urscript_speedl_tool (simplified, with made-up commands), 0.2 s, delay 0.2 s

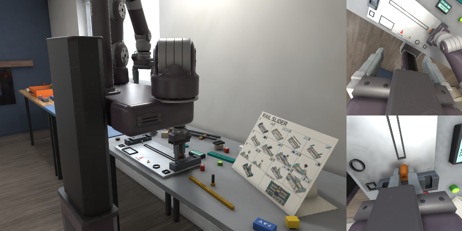R 25 520 1245, 1 100 0, 80 -1 60, 20. L -139 178 1328, 0 100 0, 85 0 -53, 94. Base. Camera 567, 0 24 97, 100 1 0

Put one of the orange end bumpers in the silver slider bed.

right: speedl(in_tool([-0.003, -0.003, -0.003, 0.01, -0.01, 0.00]), a=5)
right: rq_move(151)
left: speedl(in_tool([0.000, 0.000, 0.000, 0.00, 0.00, 0.00]), a=5)
left: rq_move(0)
set_base([0.000, 0.000, 0.00])
